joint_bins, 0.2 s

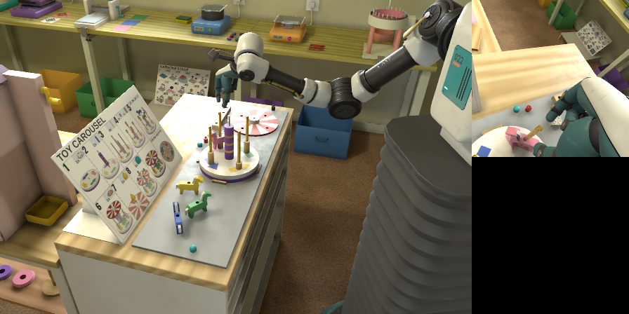R joints 26 26 90 -3 -95 69, 517 -471 1027, 17 12 -98, 30 -95 -7, 17, tips 15 24 124, 15 70 125, 7 43 74, -10 40 66, -21 39 60. Torso joints 449. Base. Camera 611 713 1652, -10 -81 -58, -99 12 0

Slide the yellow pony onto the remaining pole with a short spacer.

144 94 114 82 123 145 46 128 128 128 128 128 128 128 128 128 128 128 128 128 128 128 128 128 128 128
